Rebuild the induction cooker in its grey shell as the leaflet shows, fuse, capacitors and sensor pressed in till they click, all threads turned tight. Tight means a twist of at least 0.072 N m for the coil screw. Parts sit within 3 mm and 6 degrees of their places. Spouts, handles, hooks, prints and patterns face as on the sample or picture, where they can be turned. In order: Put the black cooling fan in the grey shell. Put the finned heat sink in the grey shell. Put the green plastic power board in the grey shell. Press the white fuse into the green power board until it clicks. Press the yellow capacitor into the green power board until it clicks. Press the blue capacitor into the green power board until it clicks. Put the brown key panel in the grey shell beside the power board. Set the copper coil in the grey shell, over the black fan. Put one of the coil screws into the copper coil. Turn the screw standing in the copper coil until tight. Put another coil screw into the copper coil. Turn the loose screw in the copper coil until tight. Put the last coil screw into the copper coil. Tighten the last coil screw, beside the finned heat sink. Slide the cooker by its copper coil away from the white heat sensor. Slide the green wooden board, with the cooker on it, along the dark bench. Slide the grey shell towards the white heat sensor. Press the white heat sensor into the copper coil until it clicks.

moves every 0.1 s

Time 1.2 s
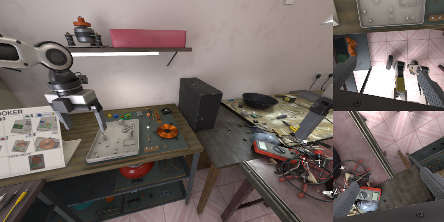C531 R599548301500600500400500507110e618495232 L432558323500600500600500493110e390492265 E504531

hold
hold
R502500499
R504500497
R506501496500500499500e501501494
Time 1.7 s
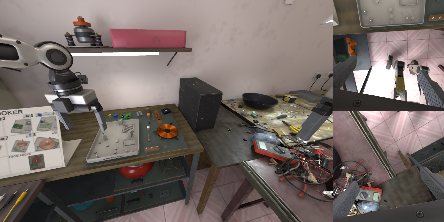C531 R600548301500600500400500507110e619496231 L432558323500600500600500493110e390492265 E504531

R509501495e500499492
R511501493e501501490
R512502491501499499500e503504488
R514504489e503505486
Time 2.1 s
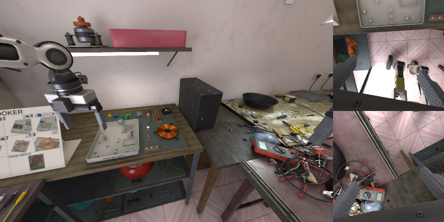C531 R605549297502600501400502506110e620497227 L432558323500600500600500493110e390492265 E504531

R515505488500499499500e503506485
R515505487500498499500e503507485
R515507486e503508484
R514509485500498500500e504511484
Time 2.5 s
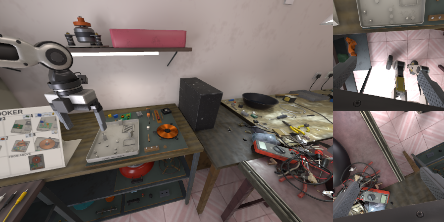C531 R611551291502600502400502504110e621500220 L432558323500600500600500493110e390492265 E504531

R513510485500497500500e504513484
R512512486499495501500e504514485
R510514486499494501500e504515486
R507516487500494501500e504517487
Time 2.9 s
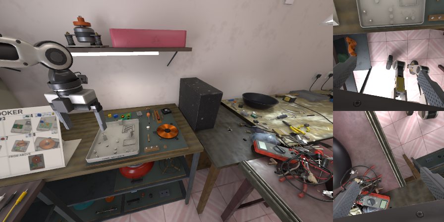C531 R616557285501600501400501496110e623506213 L432557323500600500600500493110e390492265 E504531

R505517488500493502500e504518489
R503517490499492502500e504518491
R500518492499491502500e505521494
R497519494500490502500e504520496
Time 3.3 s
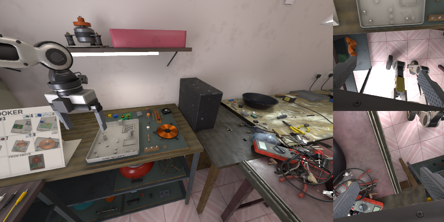C531 R617565281497600501401497483110e625515209 L432558323500600500600500493110e390492265 E504531

R495518496500489502500e504521498
R493517498500488501500e504521501
R492516500500488501500e503517504
R491515501500487501500e503516504
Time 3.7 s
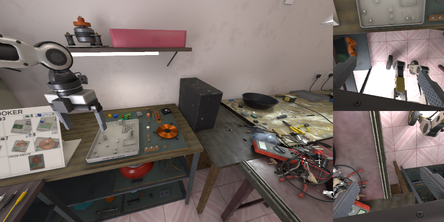C531 R614573280495600500406495465110e626523209 L431558323500600500600500493110e390491265 E504531

R490514502500487501500e503515505
R490512504500487500500e503513508
R490510504500487500500e503512508
R490509504501487499500e503511506
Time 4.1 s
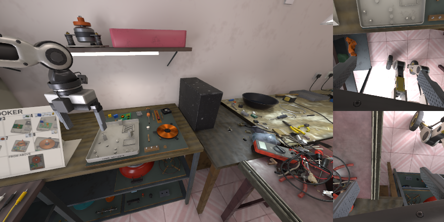C531 R610577282495600499414495449110e627529212 L432557323500600500600500493110e390492265 E504531

R491507504501488499500e503509507
R491506504500489499500e503507508
R492505504500489499500e502505508
R493504504501490498500e501505507 Le499501500
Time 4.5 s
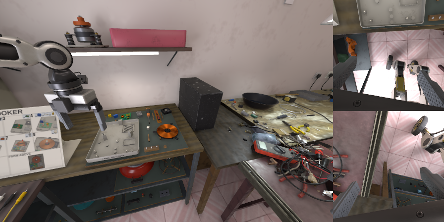C531 R606580284497600500426497433110e628532215 L432557323500600500600500493110e390491265 E504531

R494503503501492498500e500503506
R496502503500493499500e500501505
R497502502500494499500e501502505
R497501502500495499500
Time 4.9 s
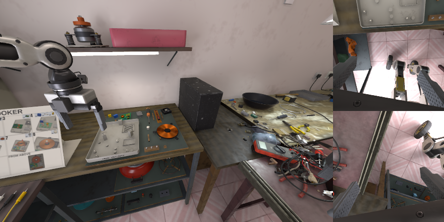C531 R604581285499600500433499426110e628533217 L432557323500600500600500493110e390492265 E504531

R497501502500496499500
hold
hold
hold
E509501
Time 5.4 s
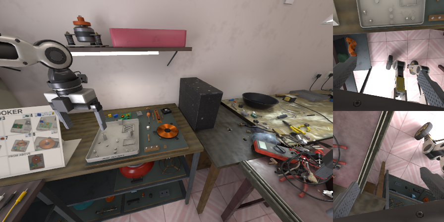C531 R603581285500600500435500424110e629533218 L432557324500600500600500493110e390492266 E504531

E532504
E565509
E598513
E623516
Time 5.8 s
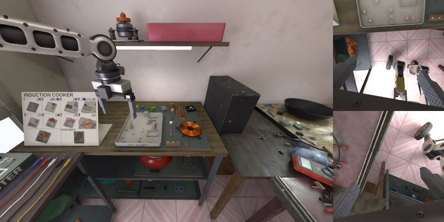C533 R615580253500600500416500446110e620532181 L462556339500600500593500464110e406491296 E521533

E635518
E632517
E616515
E587511
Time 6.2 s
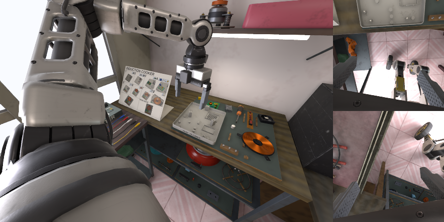C537 R611578189500600500400500499110e578531125 L526555343500600500561500420110e455489335 E553537

E551507
hold
hold
hold
